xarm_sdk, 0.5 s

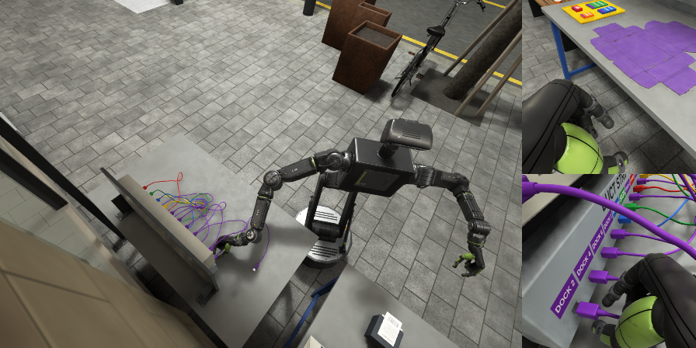R 510 -704 56, 66 -36 -66, -49 -87 -1, 8, tips 16 30 124, 15 64 126, 7 44 67, -10 41 59, -22 40 53. L 397 458 180, 40 -44 -81, -74 -67 0, 18, tips 15 -24 124, 15 -70 125, 7 -43 74, -10 -41 66, -21 -39 59. Base. Camera 840 -519 1310, -57 -3 -82, -17 98 8
right.set_servo_cartesian([510.3, -703.9, 55.9, -178.8, -48.7, -30.0])
right.set_gripper_position(74)
right.move_thumb(15.8, 30.4, 124.4)
right.move_index(15.4, 63.6, 125.5)
right.move_middle(6.8, 44.0, 66.6)
right.move_ring(-10.0, 41.2, 59.1)
right.move_little(-21.7, 40.1, 53.3)
left.set_servo_cartesian([397.4, 458.3, 180.1, -179.8, -36.4, -47.8])
left.set_gripper_position(158)
left.move_thumb(15.2, -23.9, 124.3)
left.move_index(15.2, -70.0, 125.4)
left.move_middle(6.5, -43.5, 73.9)
left.move_ring(-9.7, -40.7, 66.2)
left.move_little(-21.0, -39.1, 59.4)
base.move(0.0, 0.0, 0.0)

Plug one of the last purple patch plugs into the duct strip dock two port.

right.set_servo_cartesian([511.1, -704.1, 55.9, -178.7, -48.9, -30.0])
right.set_gripper_position(0)
right.move_thumb(14.8, 36.8, 124.4)
right.move_index(16.2, 56.5, 125.7)
right.move_middle(5.8, 43.8, 74.7)
right.move_ring(-10.0, 40.1, 66.1)
right.move_little(-20.8, 38.9, 59.5)
left.set_servo_cartesian([397.5, 458.3, 180.1, -179.8, -36.4, -47.8])
left.set_gripper_position(155)
left.move_thumb(15.4, -23.9, 124.2)
left.move_index(15.1, -70.1, 125.3)
left.move_middle(6.5, -43.5, 74.0)
left.move_ring(-9.7, -40.7, 66.3)
left.move_little(-21.6, -39.1, 59.5)
